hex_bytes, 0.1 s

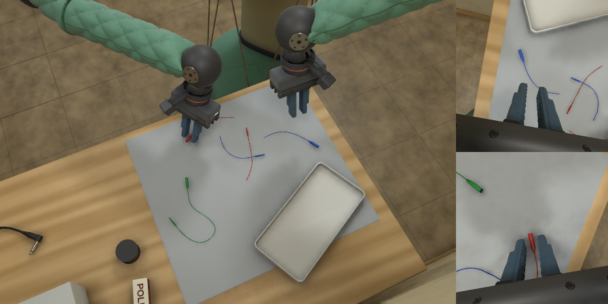R -105 900 472, -19 94 -28, -83 0 56, 19. L 149 814 490, 11 95 -28, -92 0 -39, 16. Camera 914, -1 90 43, 100 1 0

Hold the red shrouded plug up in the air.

7FF7FC808800800800FFF800800800800800800DAE
